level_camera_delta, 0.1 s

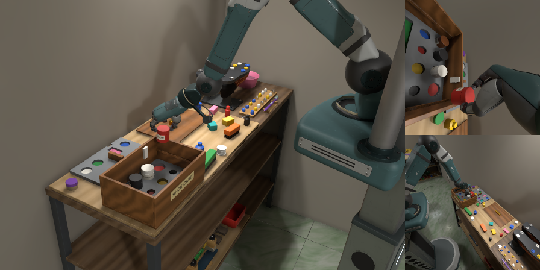R -102 599 1071, -16 88 45, -96 -4 -27, 24, tips 15 19 124, 15 70 125, 7 45 63. Base. Camera 774, 2 50 87, 100 -4 0

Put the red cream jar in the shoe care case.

R488535485500497501485t501516496i502484496m500500500
